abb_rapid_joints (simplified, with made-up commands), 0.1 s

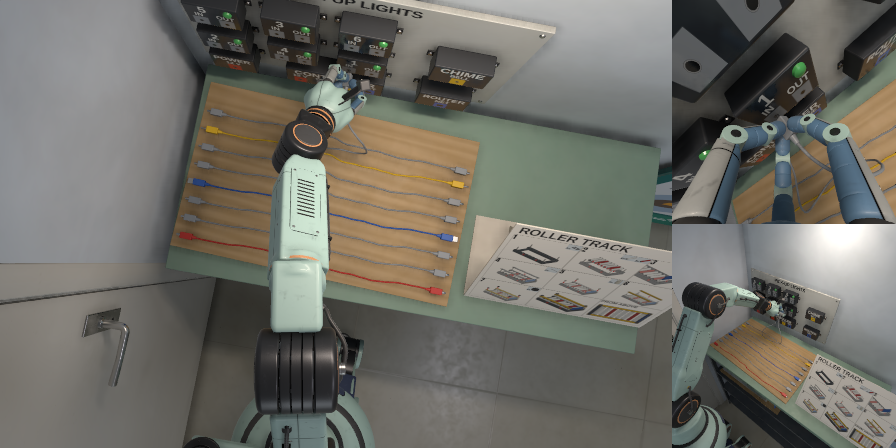R joints -11 26 89 112 -22 53, 701 50 1080, 74 -19 -64, -67 -32 -67, 6, tips 0 -6 143, 13 6 145, -12 5 145. Torso joints 270. Base. Camera 347 27 2015, 8 -1 -100, 17 -98 2
MoveAbsJ [-10.7,26.4,89.3,112.1,-21.8,53.4], v10, fine, tool0;
g_MoveTo 6.2;
Set_thumb [0.0,-6.4,143.4];
Set_index [12.6,5.5,145.2];
Set_middle [-12.1,5.2,145.2];
Set_torso [269.7];
Set_base [0.0,0.0,0.0];

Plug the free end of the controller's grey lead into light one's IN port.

MoveAbsJ [-10.7,26.5,89.1,112.2,-21.8,53.4], v10, fine, tool0;
g_MoveTo 4.5;
Set_thumb [0.0,-6.1,143.7];
Set_index [-11.8,1.6,130.8];
Set_middle [12.8,0.9,130.3];
Set_base [0.1,0.0,0.0];
